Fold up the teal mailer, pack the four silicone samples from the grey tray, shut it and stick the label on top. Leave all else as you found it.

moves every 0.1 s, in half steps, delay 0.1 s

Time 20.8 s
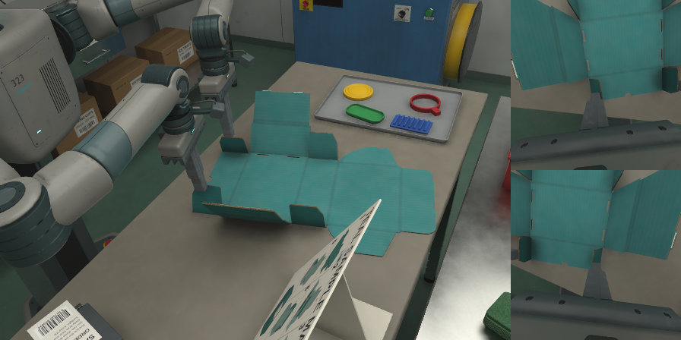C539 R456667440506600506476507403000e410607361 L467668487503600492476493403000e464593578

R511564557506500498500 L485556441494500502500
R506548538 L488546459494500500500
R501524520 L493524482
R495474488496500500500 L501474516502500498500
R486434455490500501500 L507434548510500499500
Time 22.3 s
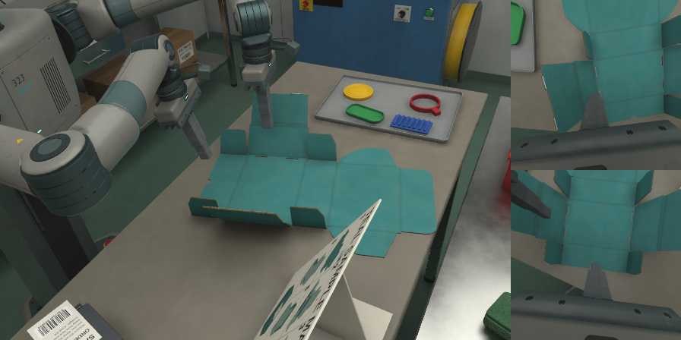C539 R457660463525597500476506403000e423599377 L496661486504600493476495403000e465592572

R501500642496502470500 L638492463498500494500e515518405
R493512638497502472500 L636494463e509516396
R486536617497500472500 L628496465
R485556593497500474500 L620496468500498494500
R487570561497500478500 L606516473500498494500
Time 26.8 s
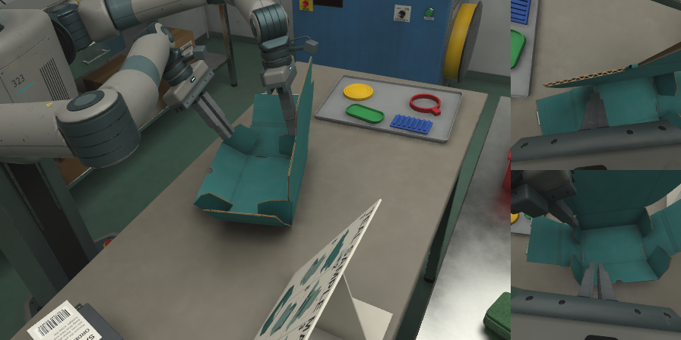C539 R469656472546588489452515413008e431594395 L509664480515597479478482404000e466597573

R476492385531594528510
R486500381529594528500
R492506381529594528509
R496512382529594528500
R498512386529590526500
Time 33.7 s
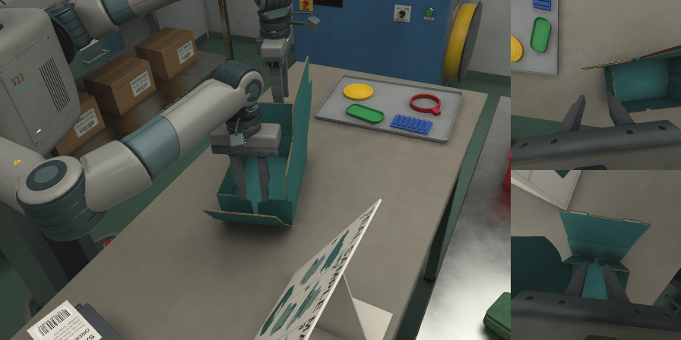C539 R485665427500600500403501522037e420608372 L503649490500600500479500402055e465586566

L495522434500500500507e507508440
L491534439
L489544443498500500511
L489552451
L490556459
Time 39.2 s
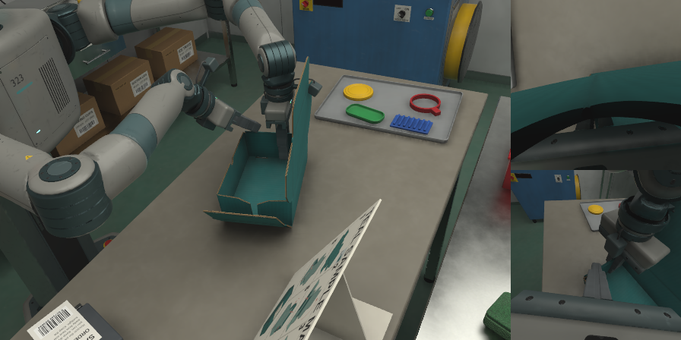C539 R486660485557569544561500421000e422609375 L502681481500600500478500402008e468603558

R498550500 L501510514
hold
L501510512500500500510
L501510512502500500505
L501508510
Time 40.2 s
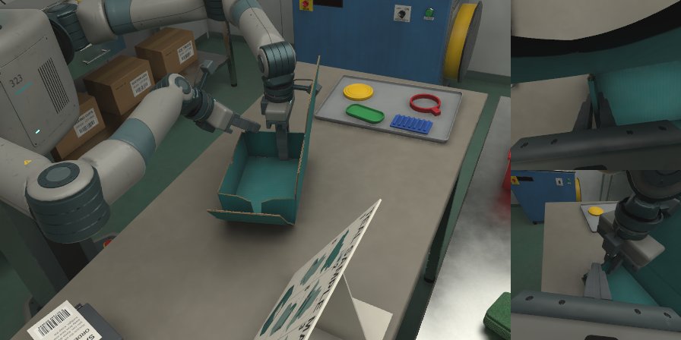C539 R486661485558568545561500421000e421611374 L502682482500600500479500402014e468604559

R498552500 L502502506
R498554500 L502504506
R498558500 L502506506
R498560500
L502506506
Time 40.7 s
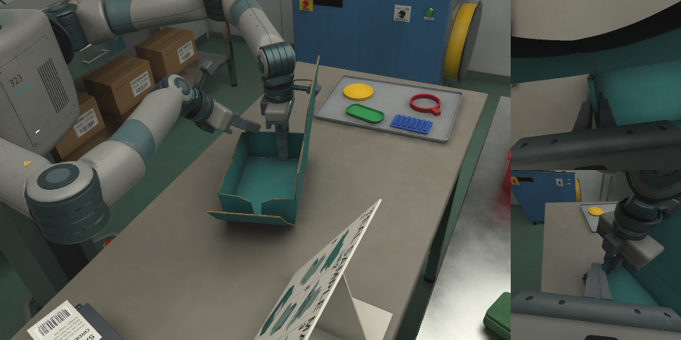C539 R486661485559567545561500421000e421611374 L502682482501600500479500402014e468604559

hold
hold
hold
hold
hold
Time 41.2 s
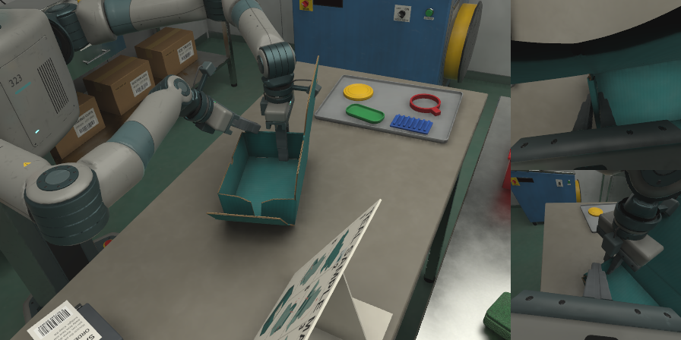C539 R486661485559567546561500421000e421612374 L502682482501600500479500402014e468604559

hold
hold
hold
hold
L502504504
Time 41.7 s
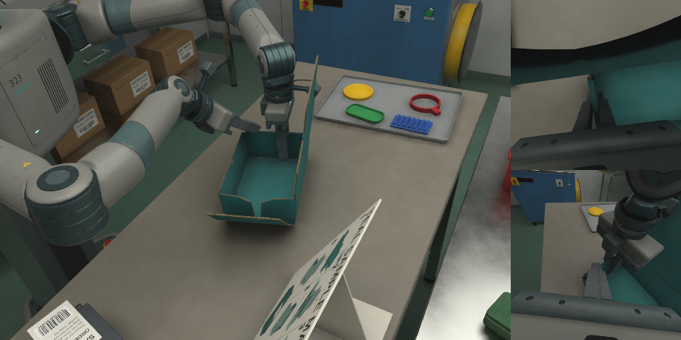C539 R486661485559567546561500421000e421612374 L502682482501600500479500402014e468604559

R500558502 L502504502
L502502500
hold
L502502500
R498558500
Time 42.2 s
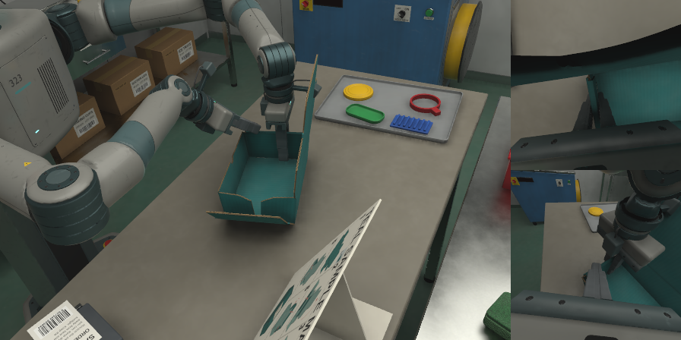C539 R486661485559567545561500421000e421612374 L502682482501600500479500402013e468604559

hold
hold
R500524502 L500500498
R498492498493504512500 L500498496500502500494
R491476478491510520500
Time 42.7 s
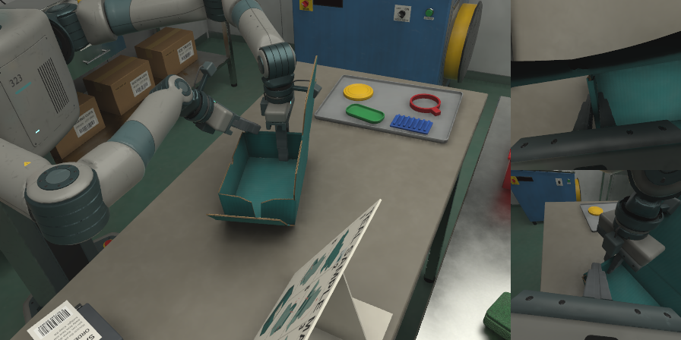C539 R486661485558568545561500421000e421611374 L502682482500600500479500402011e468604559

R485462447491520524500
R481456403490532534500
R481458369490542540500 L496500500
R490466349488546545500 L496500500500500500500
R496472342488548547500e466440470
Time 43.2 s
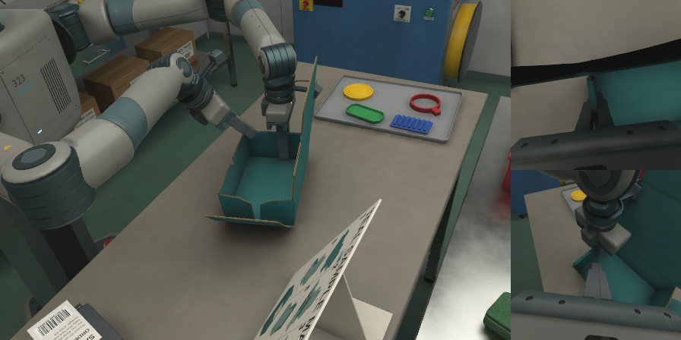C539 R484654468549582530544506410000e418599371 L502682481500600500478500402009e468604559

R502476340487548549500
R502478342487550549512
R502478340487550549500
R502478342487550549521
R502478340488548547500
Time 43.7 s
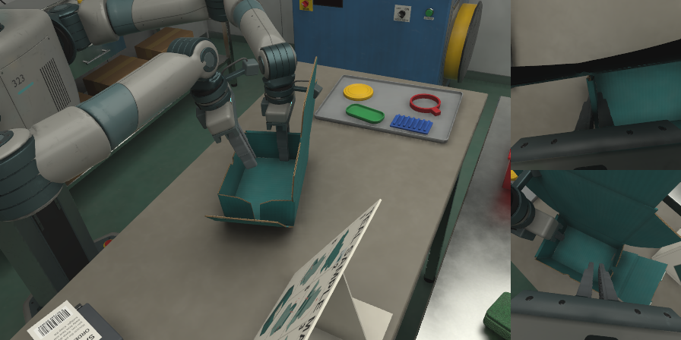C539 R485650435524597509507508401023e412589366 L502682481500600500478500402009e468604559

R500478342488546545512
R492484341490534532500e487490489
R482492343493520518511 Le500500494
R476514351
R473536368498502502506
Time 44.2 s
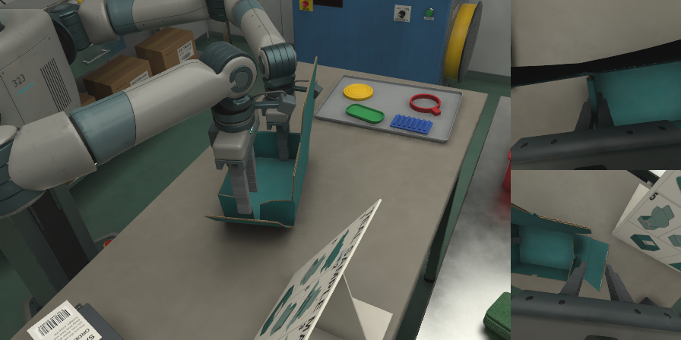C539 R484646401500600501480501402047e409586363 L502682481500600500478500402009e468604559

R482558415
R492562462
R498546494
hold
hold
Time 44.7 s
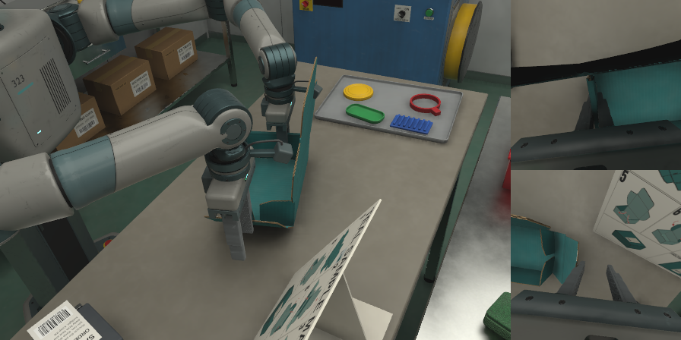C539 R481657387499600500480500402052e402592355 L502682481500600500478500402009e468603559

hold
hold
hold
R506484542
R514468583
R518458609
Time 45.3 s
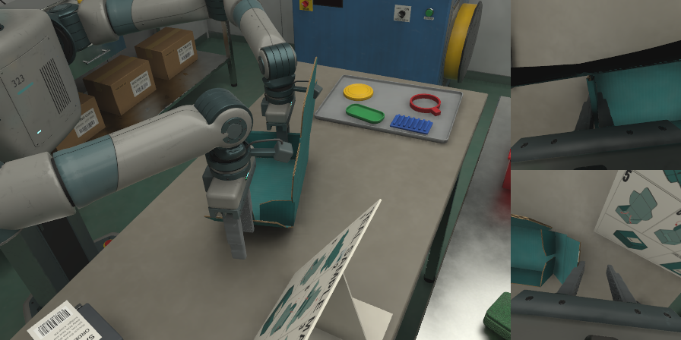C539 R481656390500600500480500402052e402592355 L502682481500600500478500402009e468603559

R518460607e553476561
R517470601e549476561
R519478595
R524490585
R530498576500500500503
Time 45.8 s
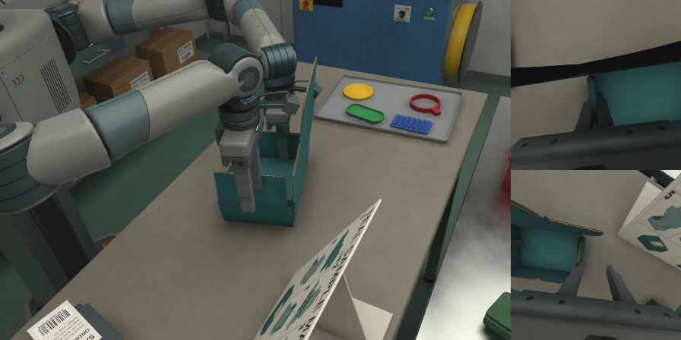C539 R487649414499600500480500402052e414586369 L502682481500600500478500402009e468603559

R529510568
R521520563500500500510
R513534559
R509544557502500498510
R507552550
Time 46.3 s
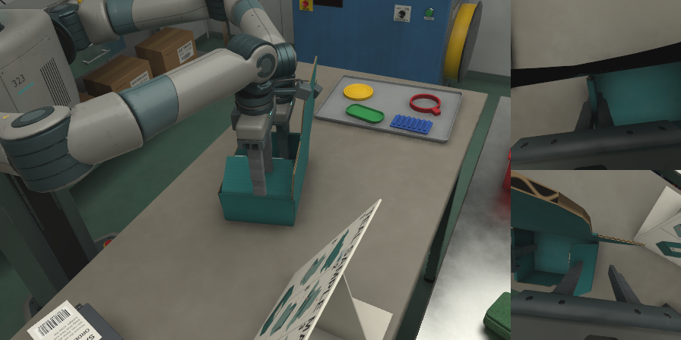C539 R491653425499600499480499402072e420588377 L502682481500600500479500402009e468603559

R506554542
R503552526
R499546512500500500496
R496542500
R496538492500500500493
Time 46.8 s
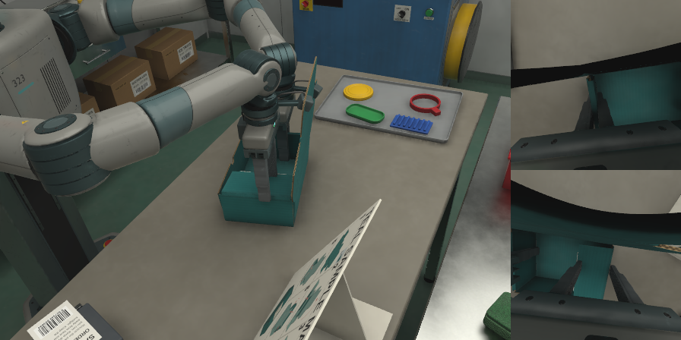C539 R492663432500600500480500402068e424594381 L502682481500600500479500402009e468603559

R495546488
R495554488502500502491
R495562484
R497562488504500500490
R497524486
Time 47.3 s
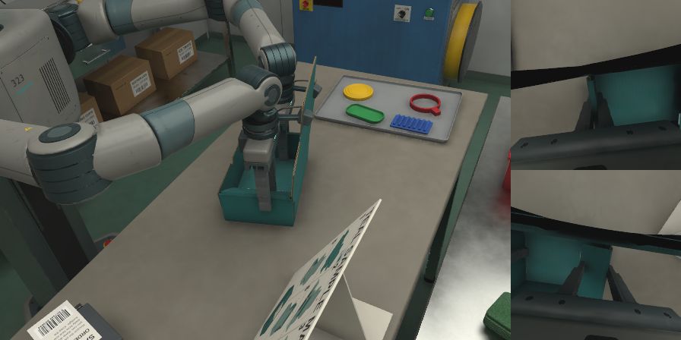C539 R492671429499600499480499402044e424598380 L502682482500600500479500402009e468603558

R495516490502500498490
R493514488500500500489
R495516490502498500488
R495520490e500506498
R496530492500498500494e502514500
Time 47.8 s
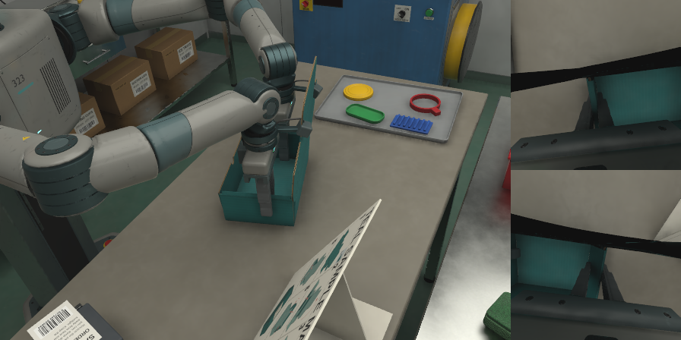C539 R491674427500600500480500402023e422600377 L502682482500600500479500402009e468603559

R496540492
R496546494500500502496
R496536496
hold
hold
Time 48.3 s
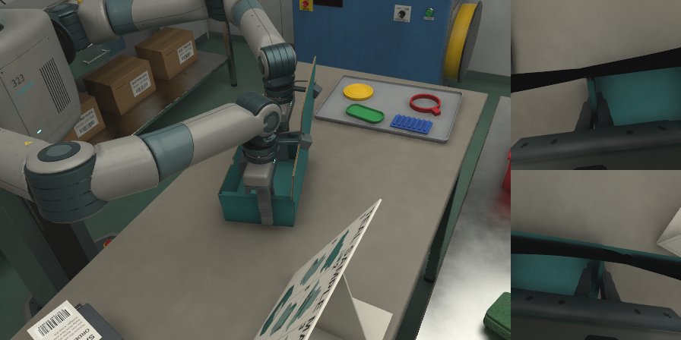C539 R491681426500600500480500402017e422603376 L502682481500600500479500402009e468603558

R498504500500498500491
R498504500500498500491
R498502504500498500495
R498502504500500500495
hold
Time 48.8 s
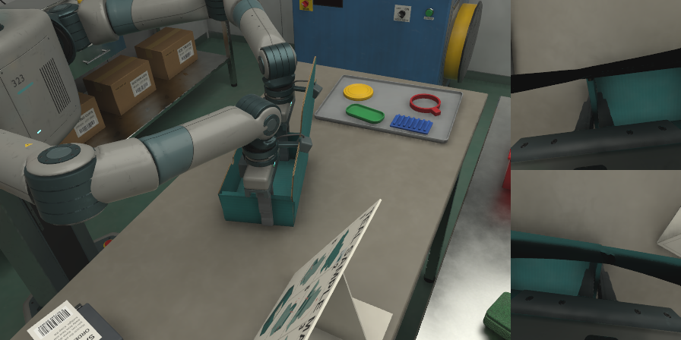C539 R491681425500600500480500402008e422603376 L502682481500600500479500402009e468603559

hold
hold
L498492498498500500521
L498480500
L498444500
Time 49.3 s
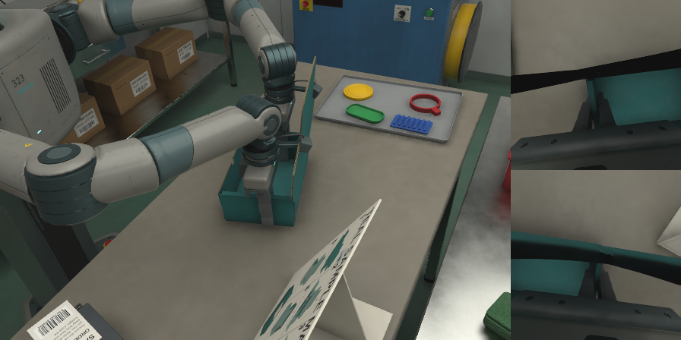C539 R491681425500600500480500402008e422603376 L502682481500600500479500402028e468603559

L498406502e496450494
L498376500e492434494
L496368498500502498500e490430491
L481394483494512492500
L464426462487526481494
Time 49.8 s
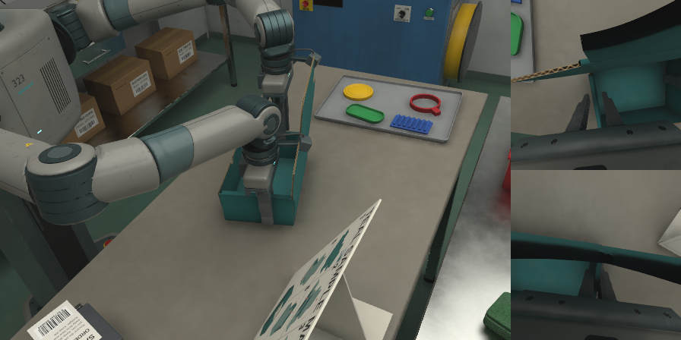C539 R491681425500600500480500402008e422603376 L502661481501600499478500402030e467593559

L444462429478542469500
L435482402470552458484
L428494382464558454500e501512512
L426500374462560454487e504520504
L427502372462562454500
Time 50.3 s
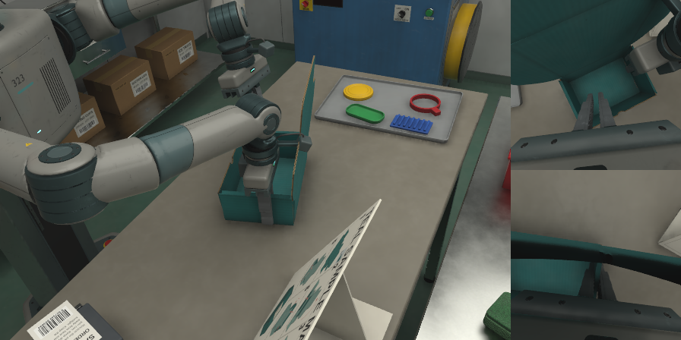C539 R491681426500600500480500402008e422603376 L490655464523595477447493416000e466589563

L429506372462562454500
L435510368462562454500
L443514371464558456500e512568467
L458516388476542469500e510558454
L476516415e507538448
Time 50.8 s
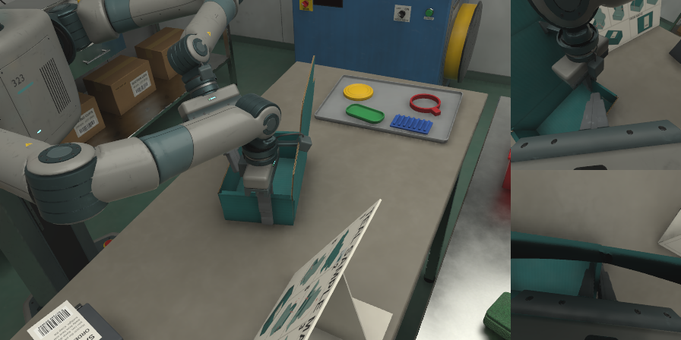C539 R491681426500600500480500402008e422603376 L477656436533574442414498448000e468598560

L491520449
L497524476
L498528494498500500500
L500528502
R498502498 L500534502
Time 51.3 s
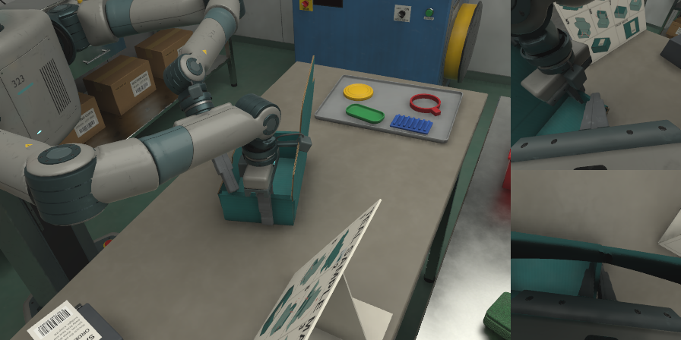C539 R491681425500600500480500402008e422603376 L475660428533570437411500454000e468604552

R498504496500500500500 L500542502
R497504490 L500546504
R497506486 L502548508
L502548508
R497506486500500500510
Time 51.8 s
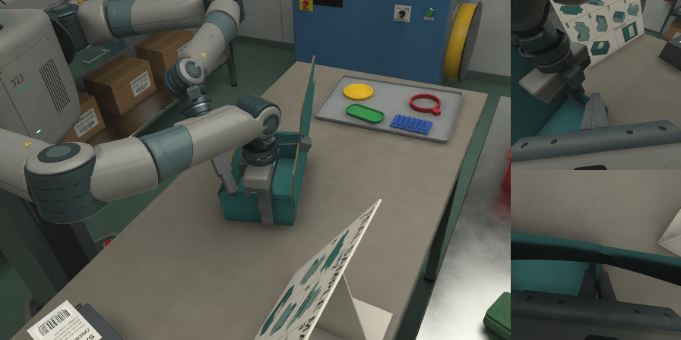C539 R491681425500600500480500402008e422604376 L474660427534567434411501454000e469607553

R497506486500498500505 L504552508
R498504492 L502554508
L502558508
L502560508
R500502494
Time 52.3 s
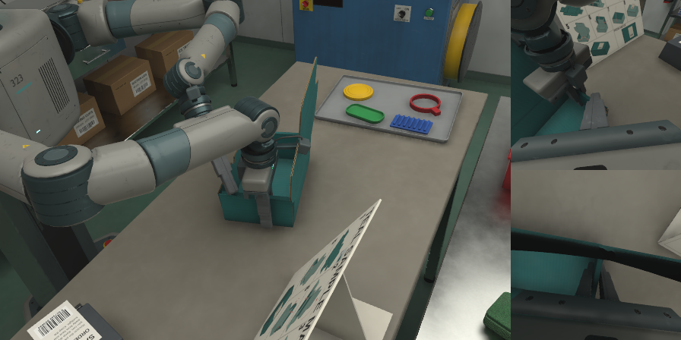C539 R490682425500600501480501402014e422604375 L474661427534566433411501455000e469608554

hold
R500502496
R502500498
hold
R502500498
hold
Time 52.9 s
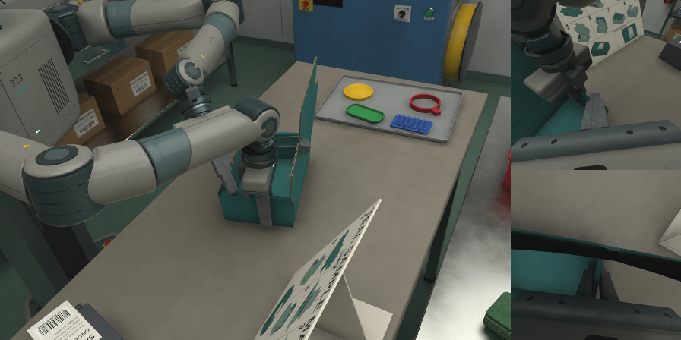C539 R490682425500600500481500402014e422605376 L474661427535566433411501454000e469609554

hold
L502548508
L502534508
R500498500 L502524508e501484490
R498496502500500500486 L502516508e499480486
L502514508
hold
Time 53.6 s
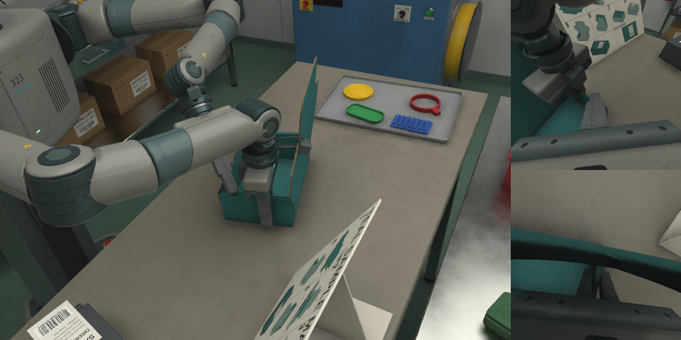C539 R491682425500600500480500402009e422604376 L474661427533568435411500454000e469606553

hold
hold
hold
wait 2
R498498500 L502524504
L500534500
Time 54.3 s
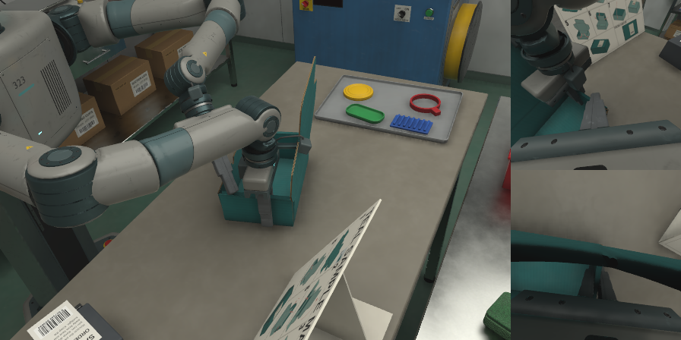C539 R491682425500600500480500402009e422604376 L474661427533569436411500454000e469605553

R498498498 L500542500
L500550502
R496498494 L502554504
R496498492500498500510 L504554508
R496498492500498500504
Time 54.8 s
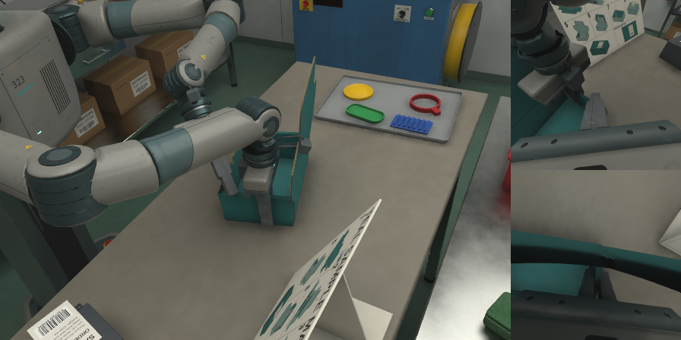C539 R491682425499600500480500402009e422604376 L474661426534567434411501454000e469608552

hold
hold
hold
hold
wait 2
R502502498500500500487 L502546506
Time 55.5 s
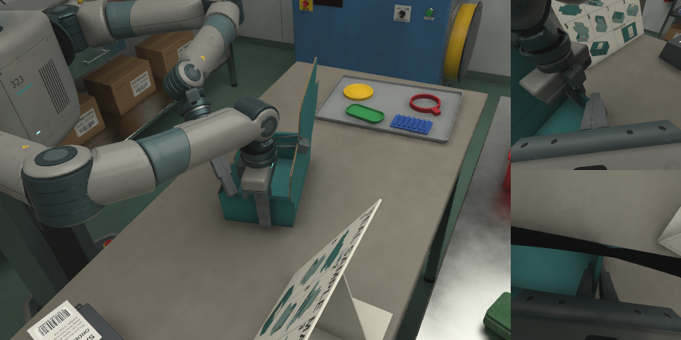C539 R490682425500600500480500402013e422604376 L474661426534566434411501455000e469609553

R500502500 L502538504
R500502502 L502524504
R502502504 L502510502
L502500502
L502490504
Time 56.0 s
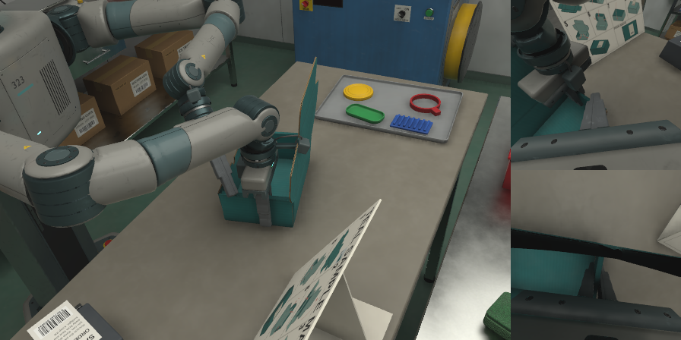C539 R490682425500600500479500402009e422604376 L474661426534569436411500454000e469607552

L501486510
L501488518e499484512
L499496518e499488514
R496502502 L499508512e500502506
L500522508e500514502
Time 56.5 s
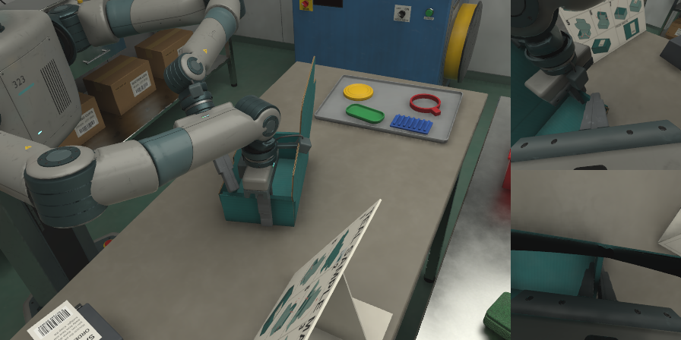C539 R490682425500600500480500402009e422604375 L475660428533570437411500454000e468604553

L502530506
R498502498 L502538508
R498502496 L501548510
R498502494 L501554510
R498502492500500500510 L501558510
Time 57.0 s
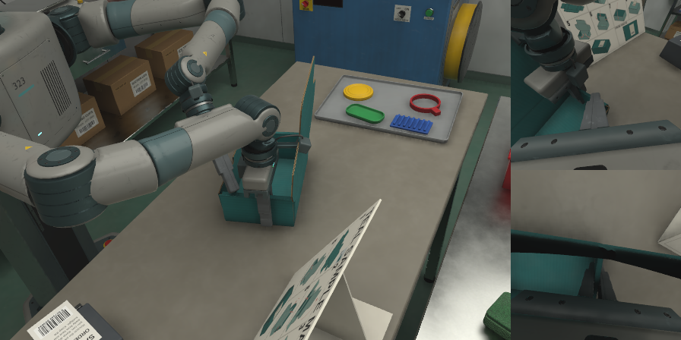C539 R490682425499600500480500402009e422605376 L475661428534568435411500454000e469606554

R498502492500500498505
L502556508
hold
hold
hold
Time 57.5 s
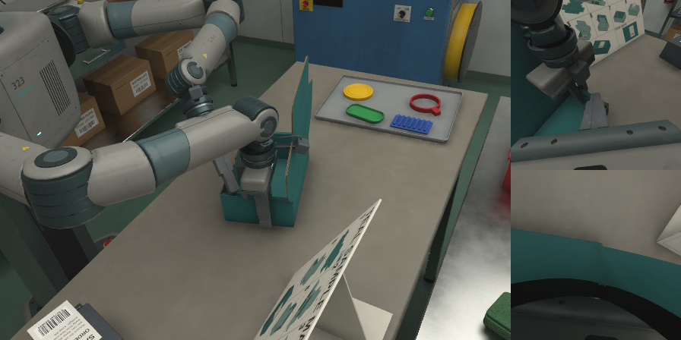C539 R490682424500600500480500402014e422605375 L475661428534566433411500454000e469609556

hold
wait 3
R502494500500500500516 L502522502
R502482502 L502494504
R502448504 L503478524
R500414504 L507466554510498503500e494454536
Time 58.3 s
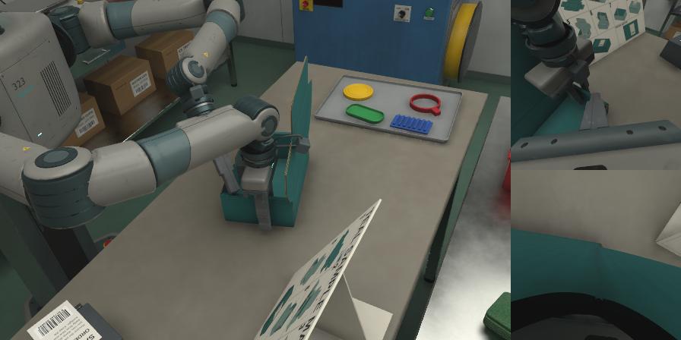C539 R490681424500600500480500402030e422604375 L475661429533569436411499454000e469607555

R496392506 L511462593514494507500e490444570
R490390501 L520466621519490513510e484434579
R479388487 L529480636527486519506
R466386462 L537488640529486524517
R442406429 L541492640531484526500
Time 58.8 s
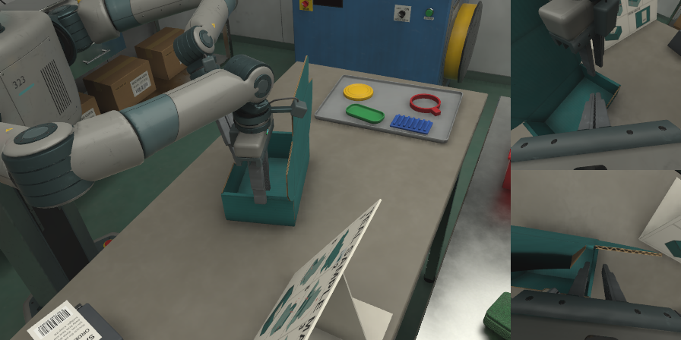C539 R489659423500600500480500402030e420593375 L480655450531579447414499448002e466596568

R419432404 L539494640531484526526
R400458389e407484401 L539494640533484524500e477472559
R388472390502500502500e397492401 L539494640533484524514e479476551
R373480407e391496406 L541496642533484524500e482480541
R360486429 L541500642531484524515e484488537
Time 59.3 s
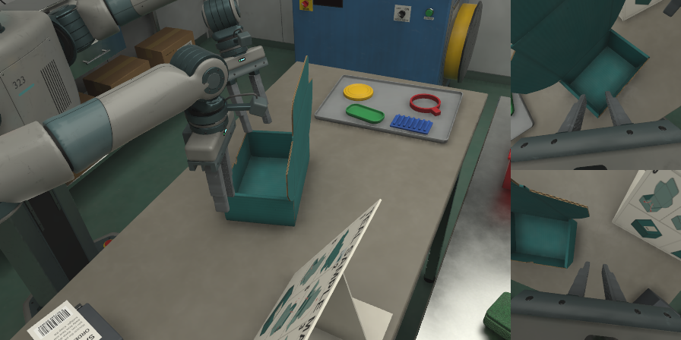C539 R471646403501600500480500402030e402586357 L489654479520593469421497438047e461589583

R351490446500502502500 L543510640531484524500e489496527
R344492456 L545520639531484524510e493504522
R342492460 L545534635533484524500e500512508
R342494462 L545542629531486522500e502516504
R342494462500502502500 L538544608523490515500e502520508
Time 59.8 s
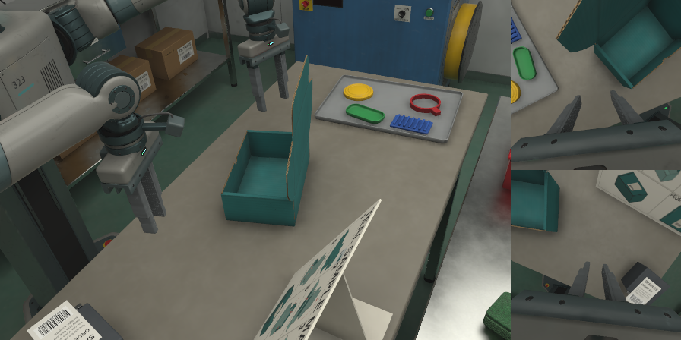C539 R439644392501600500479500402030e376587340 L498658508505600492429498429071e458588590

R348494464 L530534582e499518512
R369494471 L516520547506496502500
R401496479 L507508522502498500500
R440498489
hold
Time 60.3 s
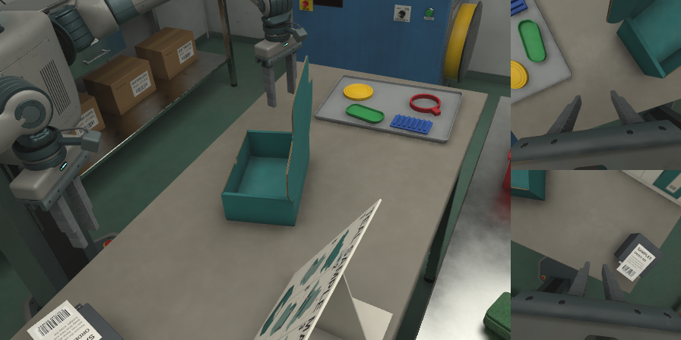C539 R412643385501600500478500402030e350593331 L503663521500600500432500427071e458590593

hold
R498498502
hold
hold
hold
L498500502
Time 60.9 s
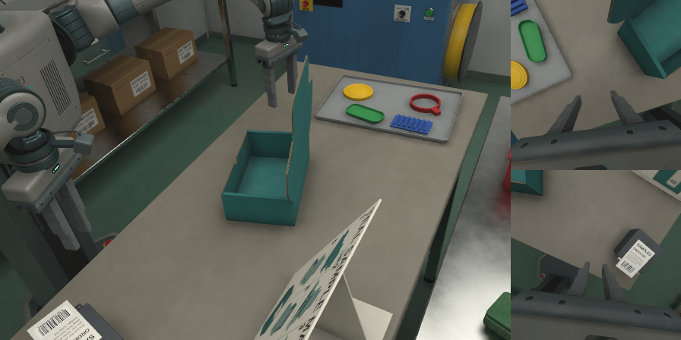C539 R410643385500600500478500402030e347593330 L504663521500600500432500427071e458590593

L498500504
hold
L498498504
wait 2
B503501500
B510502501
B521505502
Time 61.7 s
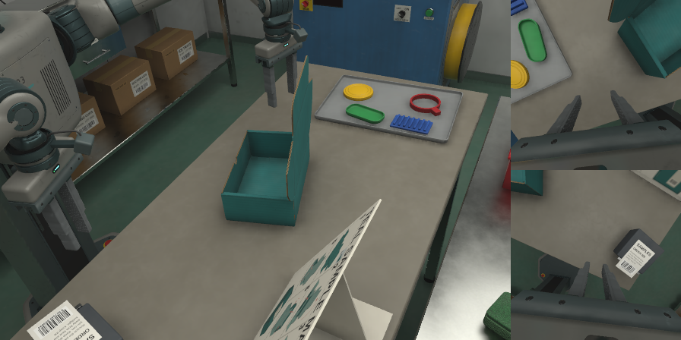C539 R410643385500600500478500402030e348593330 L504663522500600500432500427071e458591594

B532508502
B541510502
B548512503
B553513504
B555514504
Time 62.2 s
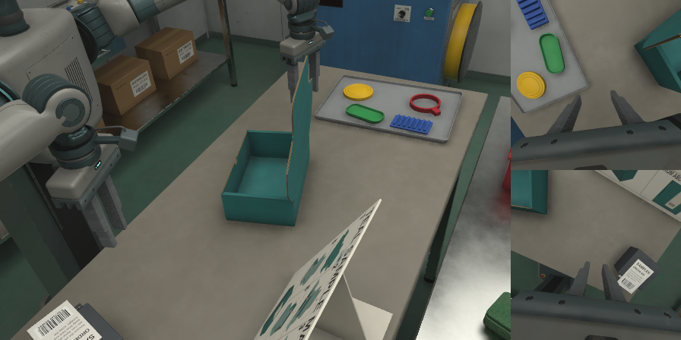C539 R429643385500600500479500402030e367593330 L521664523500600500433500426071e475591594

B554513504
B552513504
B547511503
B540510503
B530507502
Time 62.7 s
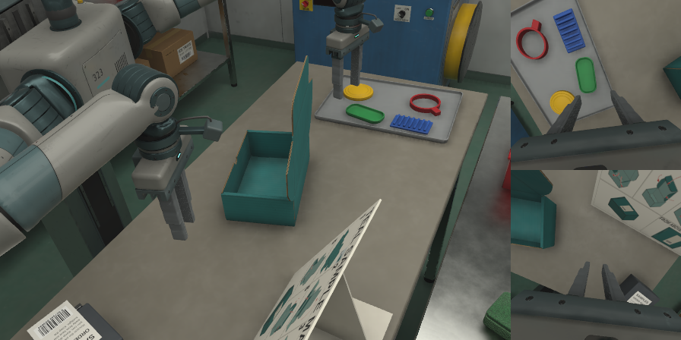C539 R462643387500600500480500402030e402593331 L552664526500600500434500425071e506590597

B520505502
hold
hold
hold
hold
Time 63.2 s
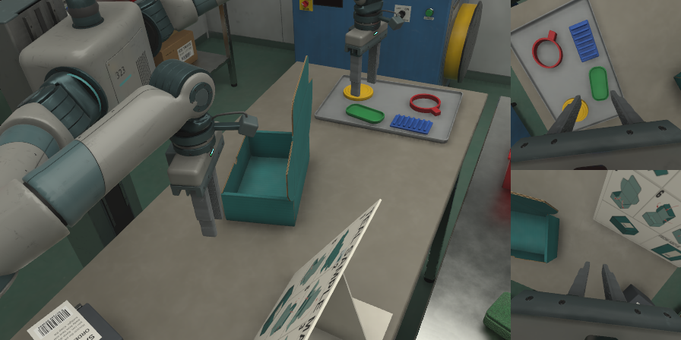C539 R469643388500600500481500402030e408593331 L559663527500600500434500425071e510590598

hold
hold
hold
hold
hold
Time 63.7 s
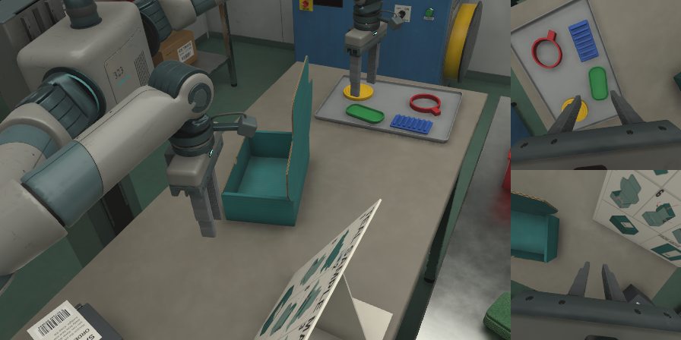C539 R469643387500600500481500402030e408593331 L559664527500600500434500425071e511591597

hold
hold
L503530482500502500500
L508562464
L508588464500504500500
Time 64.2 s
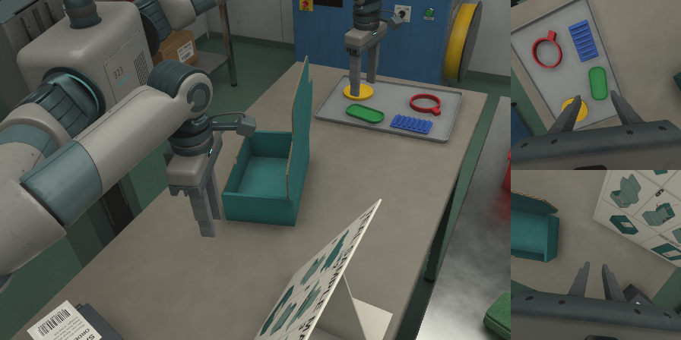C539 R469643388500600500481500402030e408593331 L559664526500600500434500425071e511591597

L505590478500502500500
L500572494e511532487
L496548502e506520492
Le502510498
L498508502
